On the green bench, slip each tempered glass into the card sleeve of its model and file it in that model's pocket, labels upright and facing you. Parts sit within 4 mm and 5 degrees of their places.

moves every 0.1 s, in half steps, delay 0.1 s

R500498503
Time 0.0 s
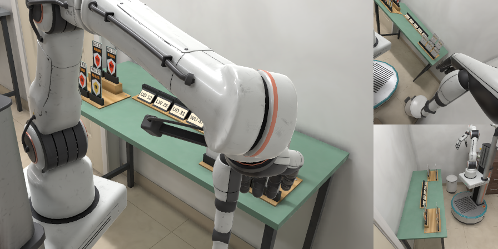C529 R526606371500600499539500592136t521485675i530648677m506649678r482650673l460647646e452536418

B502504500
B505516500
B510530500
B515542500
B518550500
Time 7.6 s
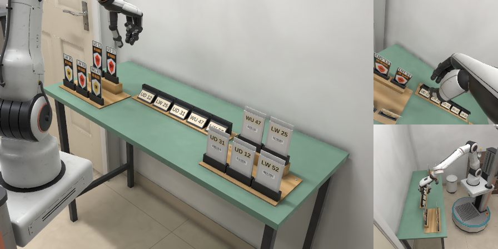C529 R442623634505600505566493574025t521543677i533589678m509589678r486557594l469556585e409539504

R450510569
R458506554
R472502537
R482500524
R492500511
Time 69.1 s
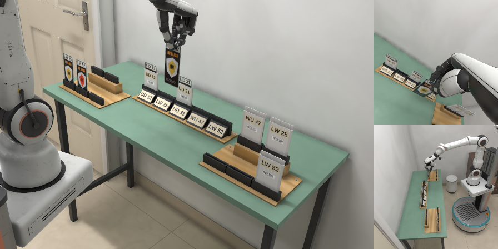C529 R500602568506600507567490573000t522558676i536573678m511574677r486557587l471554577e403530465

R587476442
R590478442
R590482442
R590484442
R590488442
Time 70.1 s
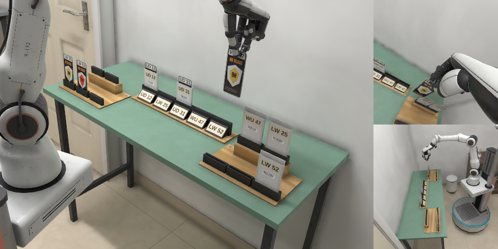C529 R549595537506600508568490573000t522558676i536573678m511574677r486557587l471554577e428534474

R562500459
R548500468
R534498477
R522500483
R513500490
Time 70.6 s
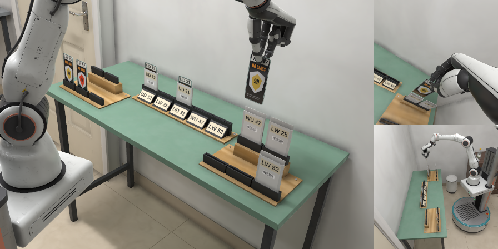C529 R562596529507600507568490573000t522558676i536573678m511574677r486557587l471554577e438537474

R507498496
R501500499
R499504499
hold
hold
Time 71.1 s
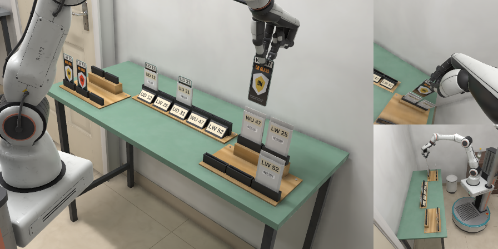C529 R563597529507599507568490573000t522558676i536573678m511574677r486557587l471554577e439538474

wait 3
R494498500
hold
R494498500
hold
hold
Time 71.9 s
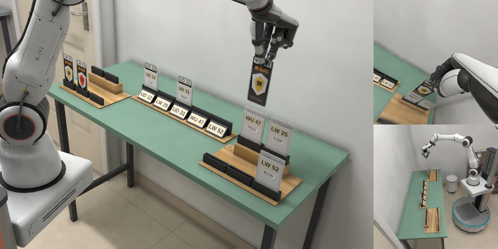C529 R563597529507599507568490573000t522558676i536573678m511574677r486557587l471554577e438537474

R496510499499500499500
R496522499
R496530499
R497530500
R501522504
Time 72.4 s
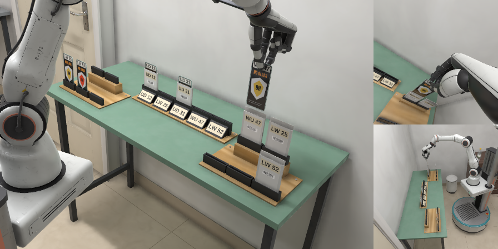C529 R562602529508599507568490573000t522558676i536573678m511574677r486557587l471554577e438537474

R504514507
R503512506
R499514501
R496520499
R497526497
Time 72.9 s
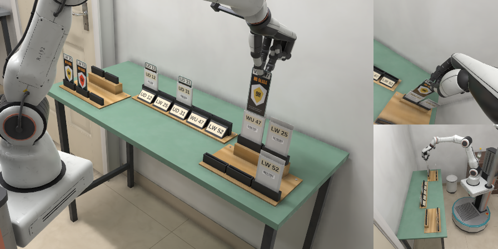C529 R563607530507599507568490573000t522558676i536573678m511574677r486557587l471554577e439538475

R497542497
R496556499
R494570497
R496574499
R497570497
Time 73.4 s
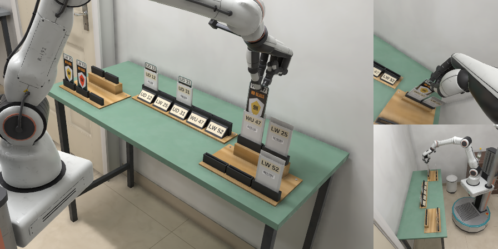C529 R563622529507600507568490573000t522558676i536573678m511574677r486557587l471554577e442539475

R497560497
R497544500
R497530500
R497518500
R497510500
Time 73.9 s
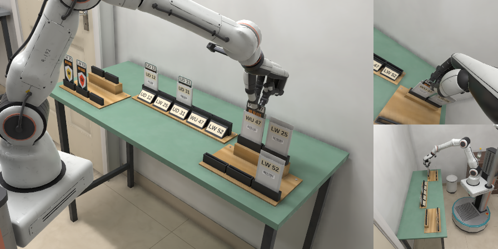C529 R563636529507600507568490573000t522558676i536573678m511574677r486557587l471554577e445540476

hold
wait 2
Rt503529488i494486494m497485492l499500500
Rt501510497i498495498m499495498l499500500
Rt500499500i500501500m500501500l501500500
Rt500499500i501501500l501500500
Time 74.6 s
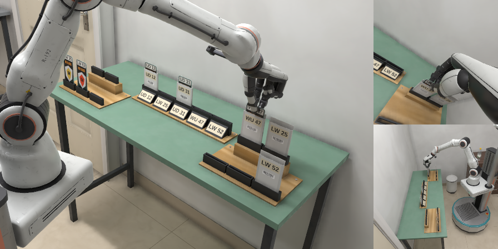C529 R563637529508599507568490573000t521556677i536574678m511575678r486557587l470554577e445540476

Rt500499500i500502500m500502500
Rt500499499i500502499m500502499
Rt500495499i501507500m500507499r500500501l501500501
Rt500490500i499510500m499510500r500500503l500501504
Rt500493501m498508501l500501504
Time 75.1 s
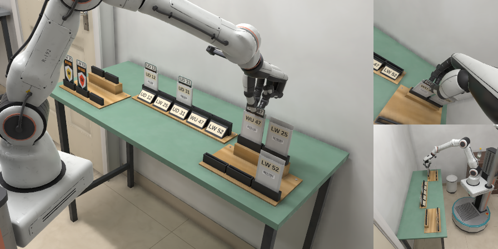C529 R563637529508599507568490573011t521550676i537582678m511583677r486557588l470554579e445540476

Ri497504501m498503501r500500503l500501504
R497500497i498501500r500500503l500501503
R497512497499500501500i499500500r500500503
R496524499499498501500r500500503l500501502
R497530500499496501500
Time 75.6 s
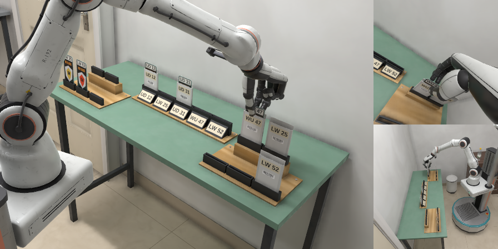C529 R563639529507600506567491573018t521547677i534586678m509586678r486557593l470555584e446541476

R497528500499496501500
R497518500
R496508499
hold
hold
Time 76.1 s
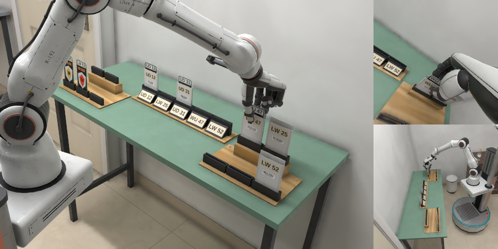C529 R563644529506600505566492575018t521547677i534586678m509586678r486557594l470556585e448542476

hold
Rt500506500i500495500m500495500
hold
Rt500506500i500495500m500494500
Rt500506500i500495500m500494500
Rt500505500i500495500m500494500
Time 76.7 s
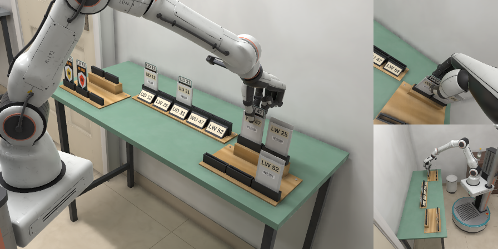C529 R563644529506600506566492575004t522554677i534579678m509579678r486557594l470556585e448542476

Rt500501500i500494500m500499500
Rt500509497i499496499m499496498r500500499
Rt502525491i497490496m499489494r500500496l501500497
Rt504538483i495484492m498482490l501501496
Rt505541480i495481491m498480489r500500496
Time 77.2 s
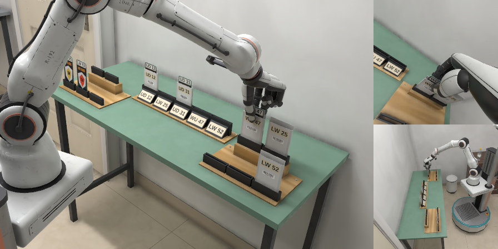C529 R563644529506600506566492575000t521556677i533577678m509577678r486557591l470556582e448542476

Rr500500496l501501496
Rt506539481i496480491r499500496
Rt506539482m500480489r499501496l500501497
Rr500501496l500501497
hold
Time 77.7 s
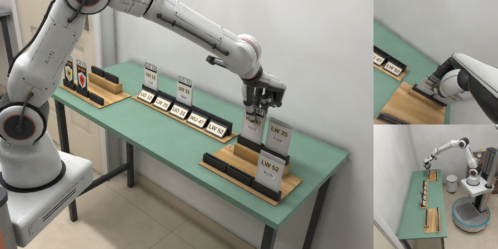C529 R563644529506600506566492575000t521557676i533577678m511577678r486558585l470558577e448542476

Rr500501497l502496500
Rl502497501
Rl502497501
hold
hold
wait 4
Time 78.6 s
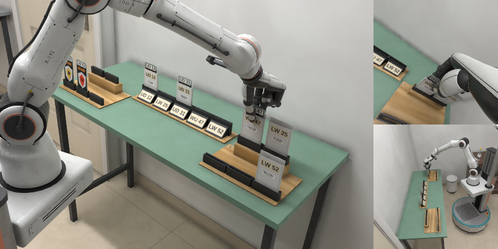C529 R563644529506600506566492575000t522557676i533577678m512577678r486558583l471554577e448542476

hold
R497488500
R499474499
R499456499
R497448500
R499450501
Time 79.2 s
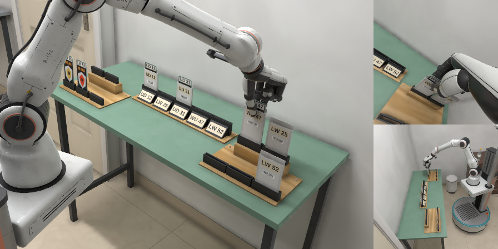C529 R563636529506600506566492575000t522557676i533577678m512577678r486558583l471554577e445541476

R499460501
R499476499
hold
hold
hold
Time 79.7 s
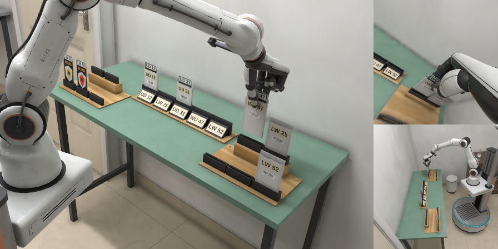C529 R563631529506600505566492575000t522557676i533577678m512577678r486558583l471554577e444540475

R486500517
R472502537
R460502559
R452502573
R443504582500498500500
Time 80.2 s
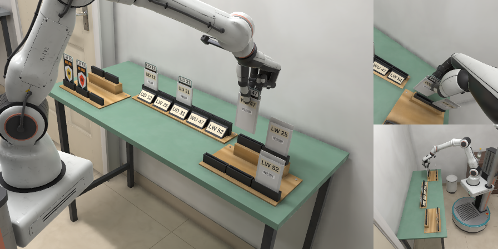C529 R555632541506600506566492575000t522557676i533577678m512577678r486558583l471554577e440538478

R441504584
R442504586500500500500
R441504587499500501500
R441504587
R442504586
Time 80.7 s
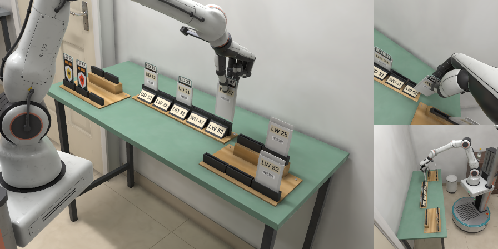C529 R539634565505600504566493575000t522557676i533577678m512577678r486558583l471554577e434537484

R445504580
R449504576
R456504566
R464502551
R475500534
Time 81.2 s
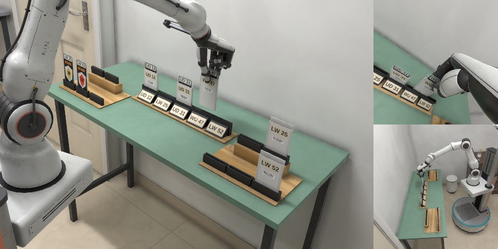C529 R527636584505600504566493575000t522557676i533577678m512577678r486558583l471554577e432538490

R483500523
R492502509
R496502501
R499500499
hold
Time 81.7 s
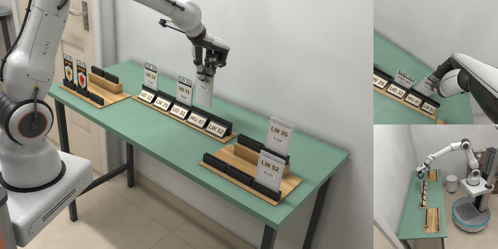C529 R525637587505600505566493575000t522557676i533577678m512577678r486558583l471554577e432538491

hold
hold
hold
hold
R499498496
hold
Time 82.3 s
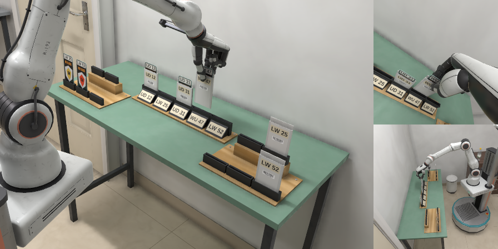C529 R525637587505600505566493575000t522557676i533577678m512577678r486558583l471554577e432538491

R500498497
hold
hold
R497508500
R496518501
R496524499
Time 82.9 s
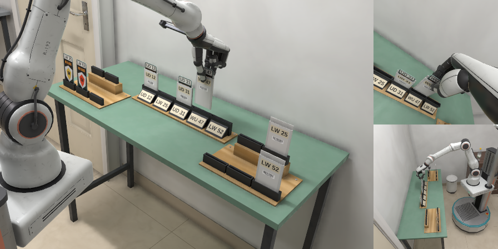C529 R524639587505600505566493575000t522557676i533577678m512577678r486558583l471554577e432538492

R499524499
R499526499
R499528499
R497532497
R500536497
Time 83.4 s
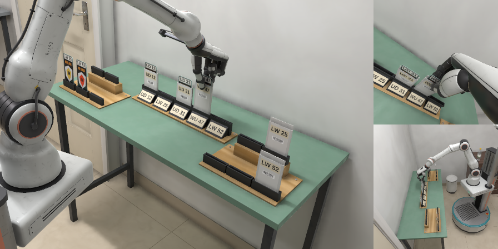C529 R524647587505600505566493575000t522557676i533577678m512577678r486558583l471554577e434540493

R500538497
R499530499
R497520497
R497510497
R499504499
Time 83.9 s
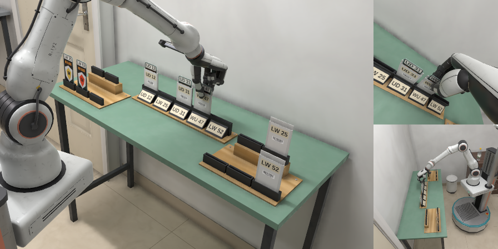C529 R524655587505600505566493575000t522557676i533577678m512577678r486558583l471554577e437541495

hold
R499498499
hold
Rt503530488i497485494m497485493l500500501
Rt501510497i499495498m499495498l500500501
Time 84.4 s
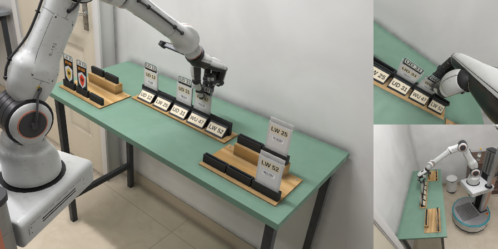C529 R524655587505600505566493575000t522556676i533577678m512577678r486558583l471554577e437541496

Rt500499500i500501500m500501500l501500500
Rt500499500i500501500l501500500
Rt500499500i500502500m500502500
Rt500499500i500502500m500502500
Rt500495499i500506499m500506499r500499502l500500501
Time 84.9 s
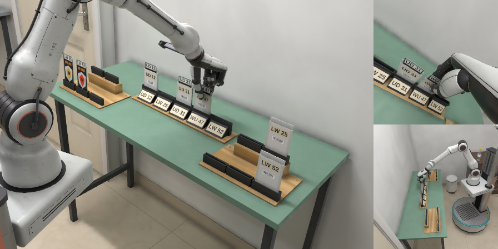C529 R524655587505600505566493575005t522553677i533580678m512580678r486558582l470554577e437541496

Rt500489499i500510500m499510499r500499503l500501504
Rt500491500i501508500m498508500r499501506l500501504
Rr499501506l501500503
R499496499m498501500r500500505l501500503
R499480499r500500503
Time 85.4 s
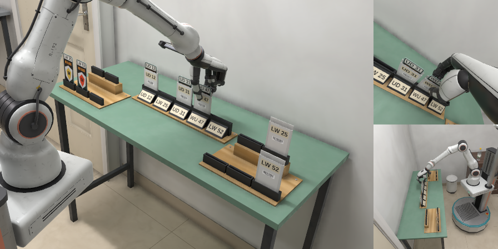C529 R524655587505600505566493575025t521543677i534589678m510589678r486558590l470554582e437541496

R499460499r500500503l500501502
R499442499
R499434499r500499502l500501501
R492440503
R479452507r500499501
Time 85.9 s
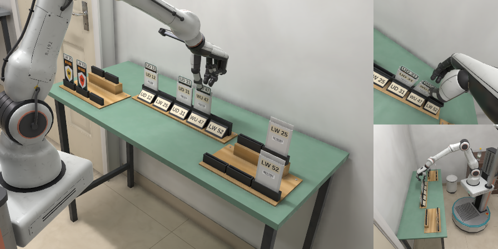C529 R524641588505600505566493575025t522543677i534589678m509589678r486557593l469555584e432538492

R454464516
R430472524
R410482533
R403490537
R399496538
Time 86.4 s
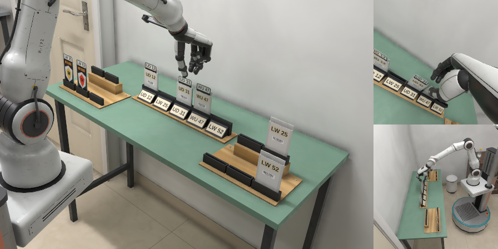C529 R504635595506600505566492575025t522543677i534589678m509589678r486557594l469555584e422535489

R399500538
R397500537
R400498537
R399500538
R399500538
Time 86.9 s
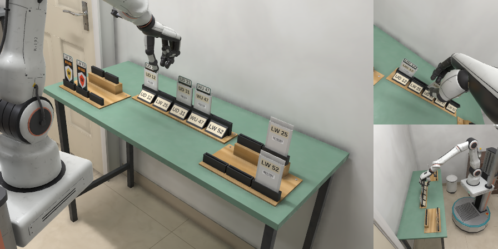C529 R477635606506600505566492575025t522543677i534589678m509589678r486557594l469555584e414533488

R400500537
R400500537
R399500538
R399500538
R400500537
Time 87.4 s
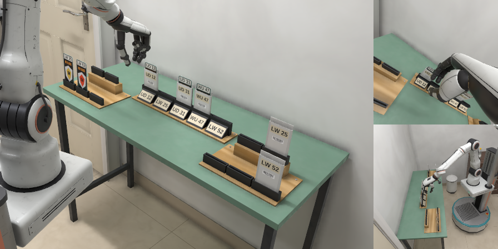C529 R449635617506600505566492575025t522543677i534589678m509589678r486557594l469555584e409534491

R400500537
R400500537
R403500537
R399502538501498501500
R402502538
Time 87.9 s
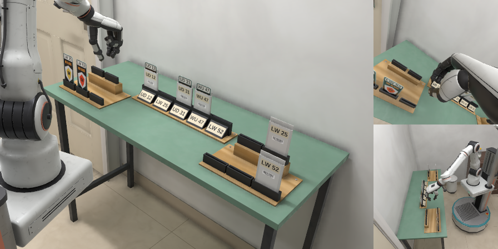C529 R421635628506600505566492575025t522543677i534589678m509589678r486557594l470555584e403536499

R407506535
R413512533501500501500
R431518525
R449526518
R472536509
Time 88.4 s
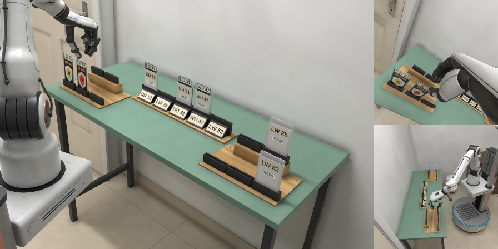C529 R400640636506600506566492575025t522543677i534589678m509589678r486557594l470555584e397541509

R490542502
R500534497
R500524497
R500512497500500500500
hold
